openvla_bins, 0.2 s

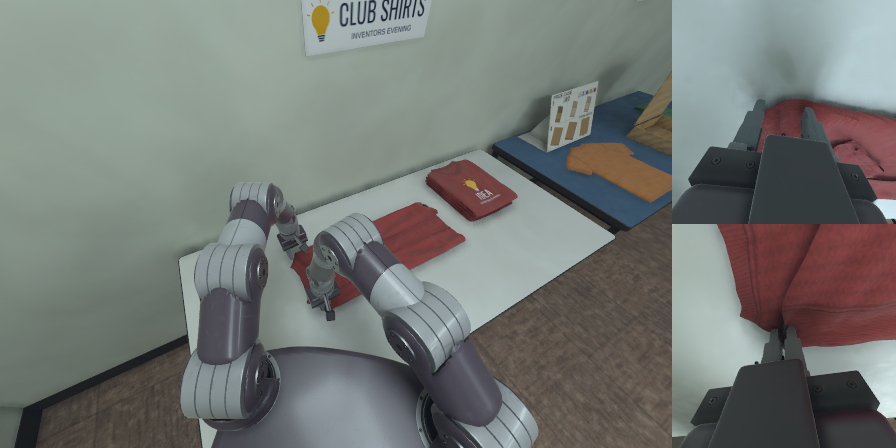R -41 273 845, 0 64 77, 89 -35 30, 9. L -149 109 967, 7 62 78, 88 -40 24, 50. Base. Camera 839, 0 -64 -77

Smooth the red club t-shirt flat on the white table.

128 128 128 128 128 128 24 127 133 133 133 136 122 136 128 128 128
